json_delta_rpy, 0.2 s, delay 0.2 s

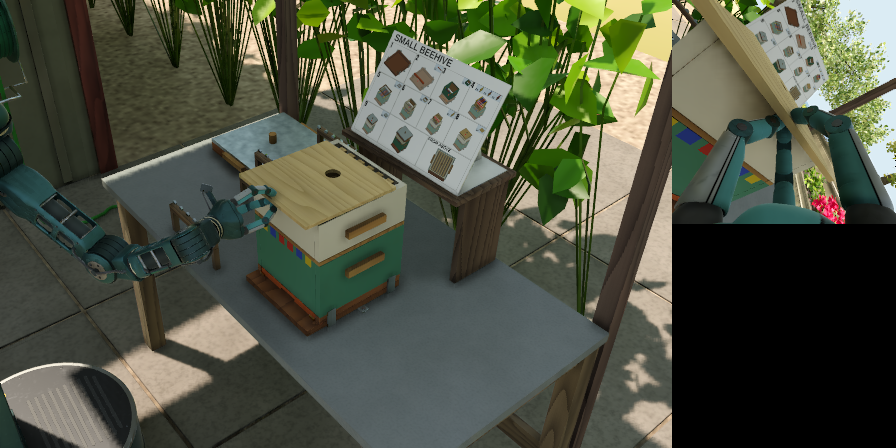R 587 -373 323, 100 2 7, -2 -87 49, 2, tips 0 -5 151, 15 9 152, -5 3 151. Base. Camera -105 -1653 1360, 45 66 -61, 83 -56 1

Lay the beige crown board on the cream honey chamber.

{"arm": {"position": {"x": 0.7, "y": -0.3, "z": -1.8}, "rotation": {"roll": 0.3, "pitch": 0.5, "yaw": 0.0}, "grip": 0.21, "thumb": {"thumb_x": 0.0, "thumb_y": -10.5, "thumb_z": 9.4}, "index": {"index_x": 8.6, "index_y": 4.3, "index_z": 12.1}, "middle": {"middle_x": -9.0, "middle_y": 5.0, "middle_z": 13.7}}}
